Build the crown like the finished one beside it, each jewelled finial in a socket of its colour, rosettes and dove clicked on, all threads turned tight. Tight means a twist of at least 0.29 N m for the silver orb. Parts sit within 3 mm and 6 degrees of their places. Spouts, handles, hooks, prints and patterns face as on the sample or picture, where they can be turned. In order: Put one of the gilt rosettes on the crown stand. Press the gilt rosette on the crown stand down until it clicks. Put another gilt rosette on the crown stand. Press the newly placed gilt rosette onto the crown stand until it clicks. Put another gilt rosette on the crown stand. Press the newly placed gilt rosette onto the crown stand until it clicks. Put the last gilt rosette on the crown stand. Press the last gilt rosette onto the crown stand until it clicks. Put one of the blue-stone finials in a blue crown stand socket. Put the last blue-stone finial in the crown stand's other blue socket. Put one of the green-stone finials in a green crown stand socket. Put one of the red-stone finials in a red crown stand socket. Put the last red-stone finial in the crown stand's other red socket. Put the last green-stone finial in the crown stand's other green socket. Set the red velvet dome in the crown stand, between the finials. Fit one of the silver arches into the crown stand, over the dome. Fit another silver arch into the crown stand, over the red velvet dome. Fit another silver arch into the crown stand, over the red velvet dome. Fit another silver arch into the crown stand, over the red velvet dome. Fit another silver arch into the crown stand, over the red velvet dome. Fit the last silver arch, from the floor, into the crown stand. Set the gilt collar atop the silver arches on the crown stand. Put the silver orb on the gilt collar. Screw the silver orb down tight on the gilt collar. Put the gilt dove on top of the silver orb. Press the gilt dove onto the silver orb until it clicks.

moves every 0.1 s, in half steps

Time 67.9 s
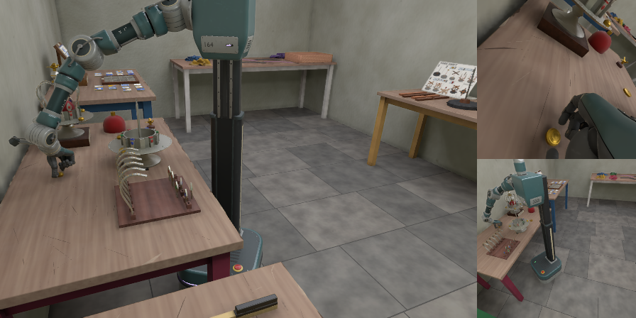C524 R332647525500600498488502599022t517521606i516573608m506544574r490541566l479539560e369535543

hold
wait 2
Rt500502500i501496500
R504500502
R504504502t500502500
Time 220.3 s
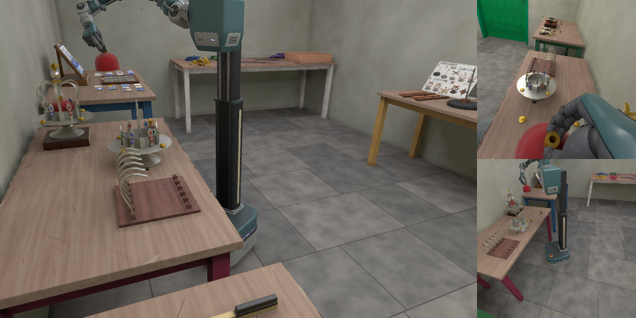C524 R333543666543590505512499401015t515528624i524558625m506558625r489542556l478542551e376466713

B506520501
B509527501
B511534501
B513539500
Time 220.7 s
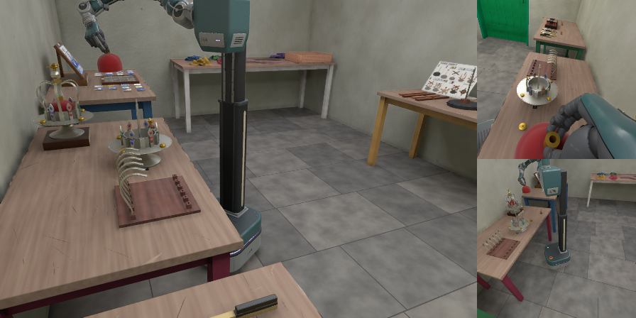C524 R341543656543590505512499401015t515528624i524558625m506558625r489542556l478542551e384466703

B515544500
B516549501
B518554501
B519558501
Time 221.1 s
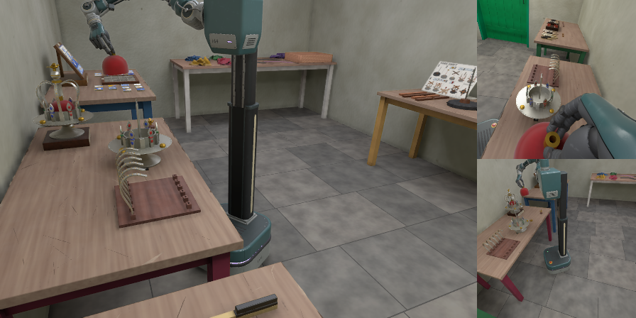C524 R352543641543590505513499401015t515528624i524558625m506558625r489542556l478542551e397466686

B520561501
B521564501
B522566501
B522567501
